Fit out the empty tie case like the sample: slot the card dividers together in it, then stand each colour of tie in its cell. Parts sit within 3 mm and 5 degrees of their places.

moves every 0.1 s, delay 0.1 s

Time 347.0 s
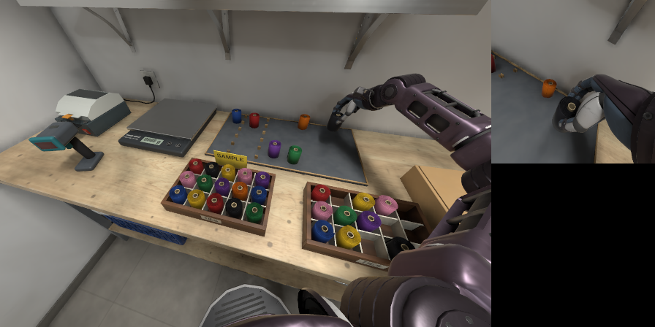C548 R583580379469594517517488598040t512511605i520563605m506564605r492534548l482534544e604551283

R488500445499483500500e516508460
R488500445499484500500e513510461
R488500446499484501500e510510461
R488499447499483501500e507509462
R488499447499483500500e505510463
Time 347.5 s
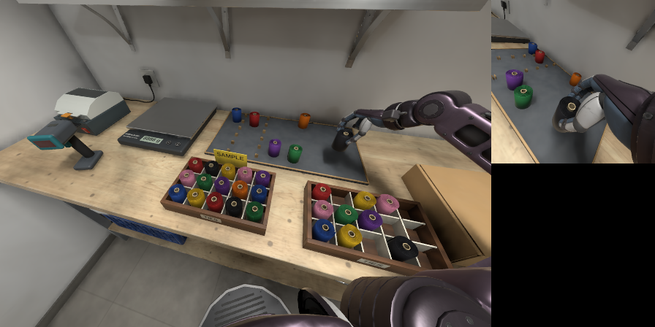C548 R577578351465593508488487598040t512511605i520563605m506564605r492534548l482534544e613554261

R488500447499483500500t502517498i499493499m499491498r500501499l500501499e503511464
R488501448499484501500e501511464
R488501449499484501500e499510467
R490502455499486500500e498511469
R492504466499489500500r499501500
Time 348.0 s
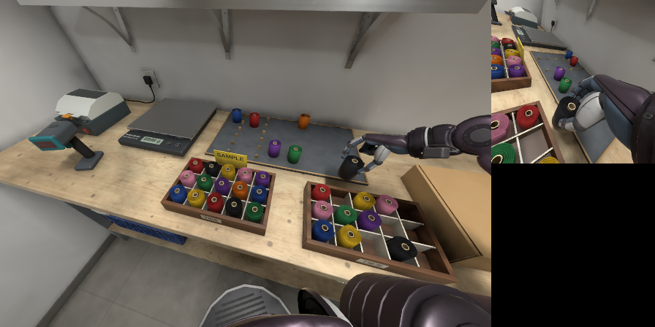C548 R571579322465594497459488591040t513511605i520563605m505564605r492535547l482535543e614560241

R494506479499493501500
R497507492
R498507499500499500500
R499505500
R499503500
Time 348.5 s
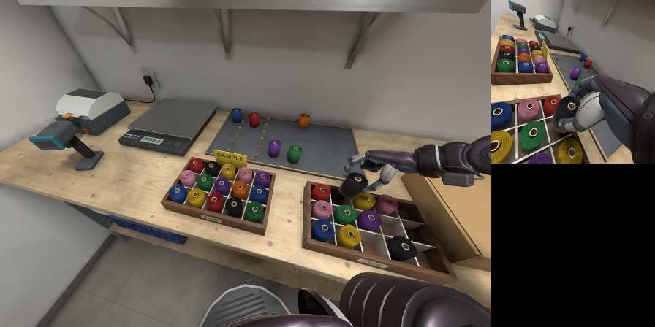C548 R569582312465593493450488586040t513511605i520563605m505564605r491536547l482535543e613563234

R499501500499500500500
hold
hold
hold
Rt500517497
R498500502
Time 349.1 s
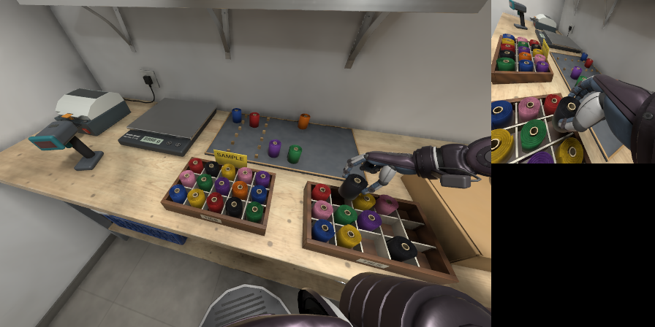C548 R569583312465593492450488586040t513511605i520563605m505564605r491536547l482535543e613563234

hold
R499500502
R499500501
hold
hold
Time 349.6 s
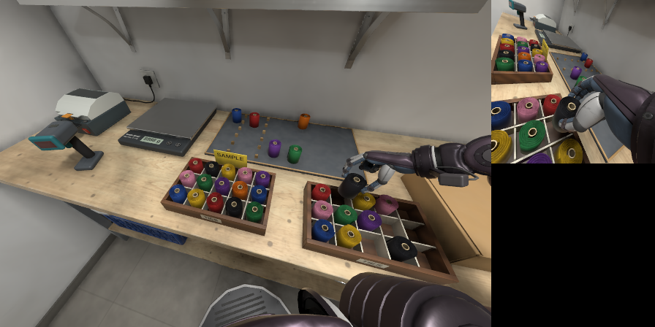C548 R569583312465593492450488586040t513511605i520563605m505564606r491536547l482535543e613562235

R498508500
R498516500
R498522501
R498526501
R499525500
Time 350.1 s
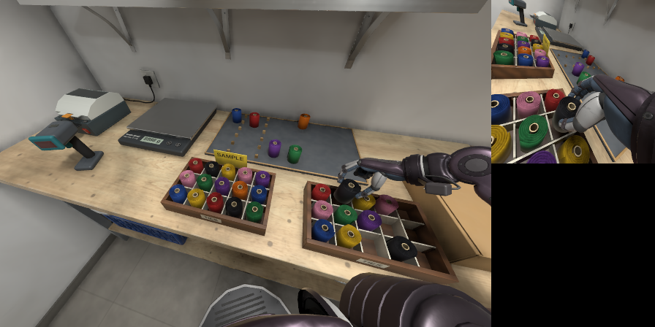C548 R569591313465593492450488586040t513511605i520563605m505564606r491536547l482535543e613563234

R499520500e499506497
R499514500
R499509501
R499506500500500500500
R499503500
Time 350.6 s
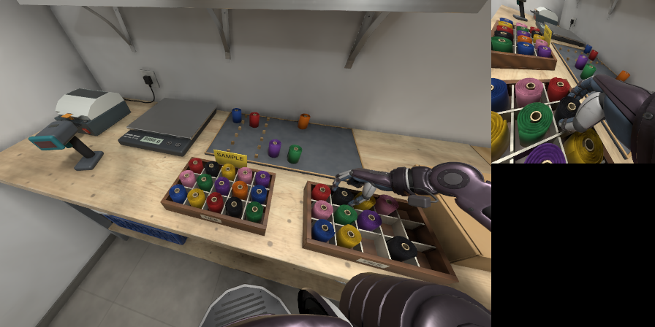C548 R569600313465593492450488586040t513511605i520563605m505564606r491536547l482535543e612565233

R499501500
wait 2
Rt500508499i499496499m500496499
R499501500500499500500t499500500i500499500m500499500
R499500500t500498500i500502500m500502500
R499497500t500496500i500504500m500504500
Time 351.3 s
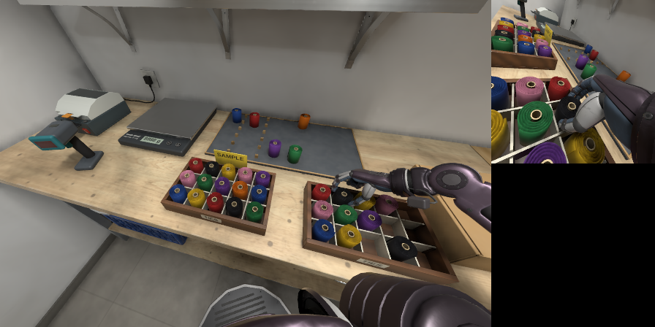C548 R569600313465593492449488585042t513510605i520564605m505565606r491536547l482535543e612565233

R499490500t500494500i500508500m500508500r500500501l500500501
R499481502500502500500t500496500r501497503l500499504
R498473512500505500500t500499500m500503500r500499505
R498471524500508500500r500499503
R498481537500512500500t500501500r500500502l501499503
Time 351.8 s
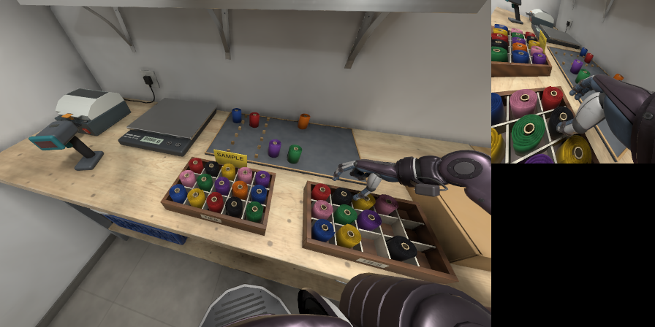C548 R569591316464593494453488588055t513505605i520572605m505573606r492534551l481534546e613563235

R498493547500516500500r500500502l501499503e503490534
R498498552500518500500e501490538
R498499553500519500500r500500502e498492540
R497500553501519500500r500500502l500500501
R497500553501519499500
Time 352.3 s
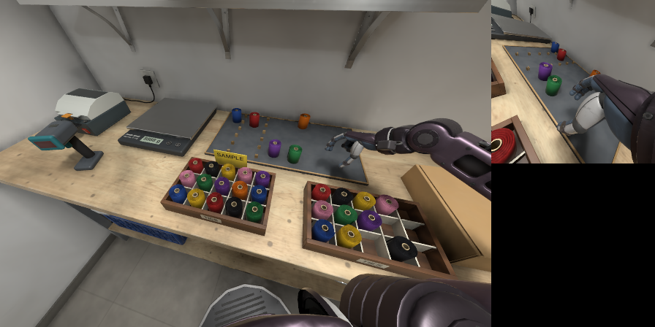C548 R569588342464593504482489598054t513506605i520573605m505572606r492534554l482533549e614557253

R498501552500519499500r500500501
R498500552501519500500
R498500552501518500500
R498500552501519499500
R498500552501519499500
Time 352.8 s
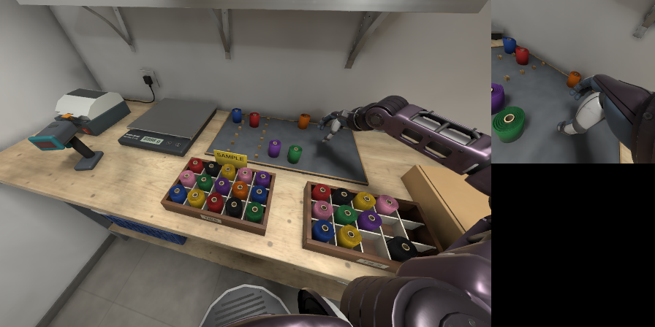C548 R568588371467593516516489598054t513506605i520573605m505572606r492534555l482533550e608552276

R498500552501519499500
R498500553500519499500e466493544
R498500552500519499500e461494543
R499499551501519499500e455496543
R499501548501517499500
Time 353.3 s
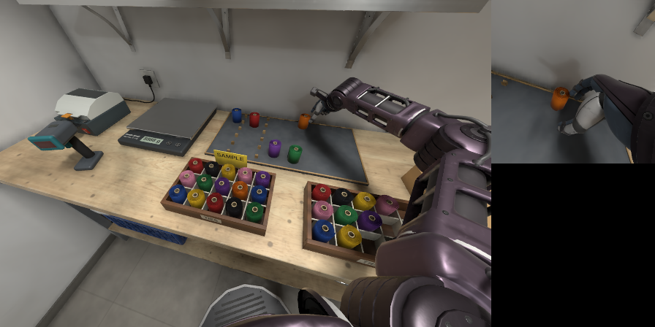C548 R568588399475593526548489587054t513506605i520573605m505572606r492534555l482533550e591549300

R499503538501514499500
R499505526501510499500
R500506513
R500507503501502499500
R501505498
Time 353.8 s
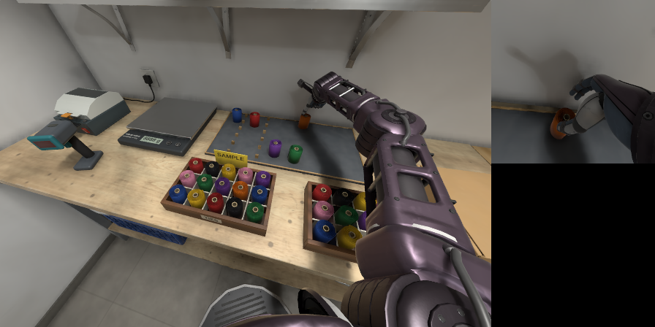C548 R568590415480593530563489577054t513506605i520573605m505572606r492534555l482533550e570550315

R500503498
hold
R499500499
hold
hold
hold
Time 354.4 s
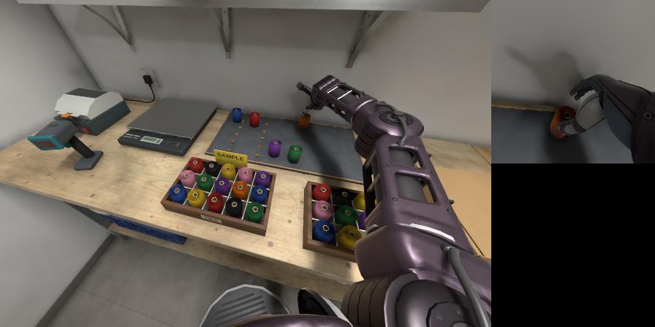C548 R568592415481593531563488576054t513506605i520573605m505572606r492534555l482533550e570551315

hold
R500498497
hold
R500498497
hold
hold
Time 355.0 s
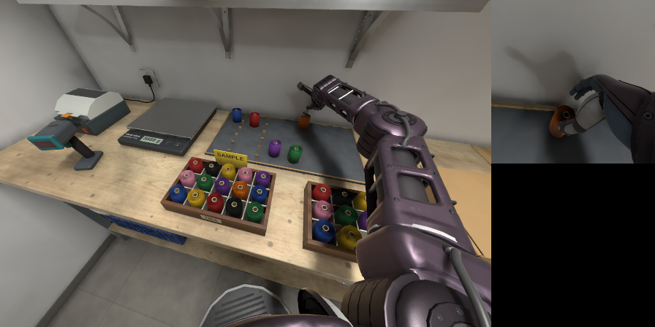C548 R568592414481593531563488576054t513506605i520573605m505572606r492534555l482533550e571551315

hold
R499507499
R499515499499500500500
R500518499
R500517498
R500510498
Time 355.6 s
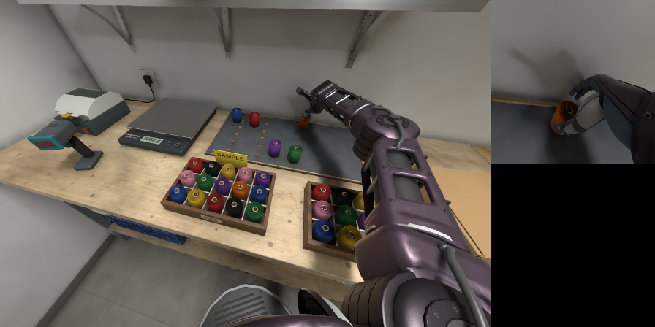C548 R568597414481593530563489577054t513506605i520573605m505572606r492534555l482533550e570554315

hold
hold
hold
Rt500505500i500495500m500495500
hold
Ri500495500m500495500
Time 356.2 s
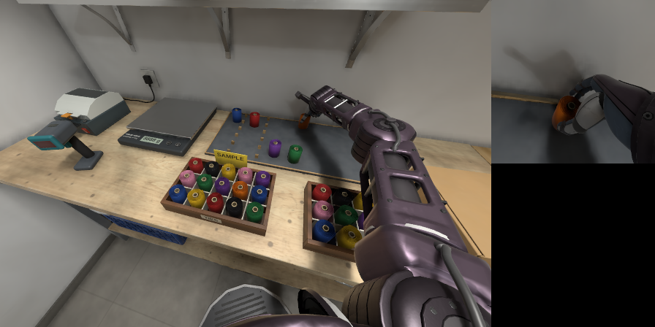C548 R568600414481593530563489577052t513507605i520571605m505571606r492534555l482533550e570555315

Rt500504500i500495500m500494500
Rt500504500i500495500m500494500
Rt500499500i500495500m500499499
Rt500504500i499499500m500498499
Rt500511499i499497500m500495499r500500498l500501498
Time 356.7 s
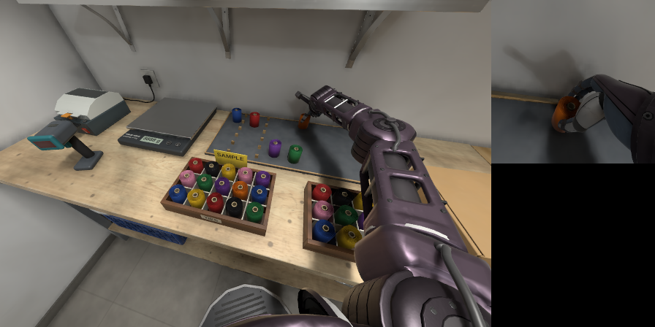C548 R568600414481593530563489577043t513510605i520565606m505565606r492534555l482533550e570555315

Rt501518497i499495499m500493498l501500498
Ri499493499r500500497l501500498
Ri499491499m500490498l501500498
Rr500500498
Rt501516498r500500498l500500498
hold
R499493499i499493499m500492498r500500498l500500498
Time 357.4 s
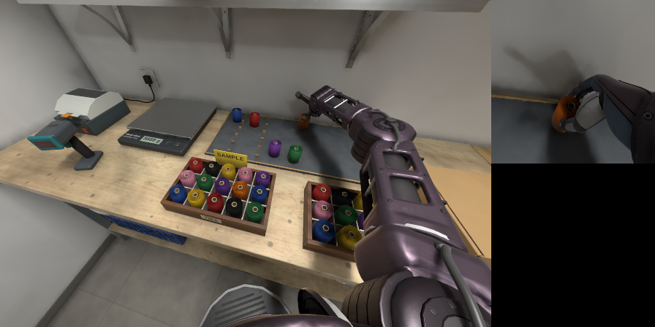C548 R568600414481593530563489577040t513511604i520564606m505564606r492534551l482533546e570555315

R499484499
R499473498
R499464498r500501498l500501499
R500459497e501479499
R501458496
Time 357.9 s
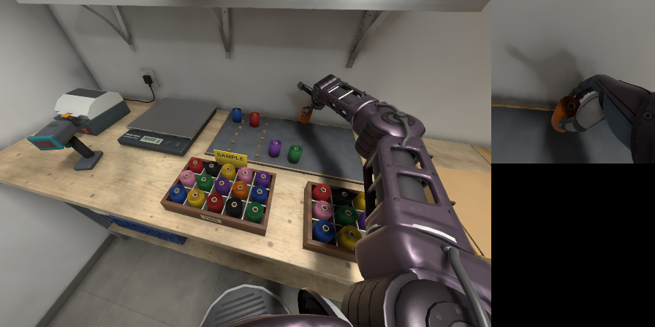C548 R568590414481593530563489577040t513511605i520564606m505564606r492534549l482533544e570551315

R509465488
R520477476r500501499l500501499
R530488466500501500500
R533495462
R533498462500501500500
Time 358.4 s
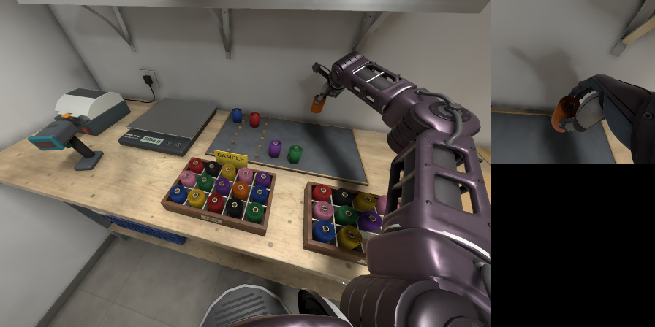C548 R576575405481593530564488576040t513511605i520564606m505564606r492535547l482535543e583544307

R532499462
R533499462500501500500
R532499464
R527500468
R519499477
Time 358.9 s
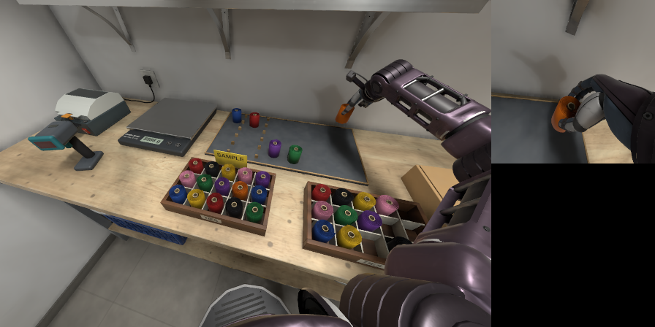C548 R595575386482593531565488575040t513511605i520564606m505564606r492535547l482535543e601547288

R511499486
R504499494
hold
hold
hold
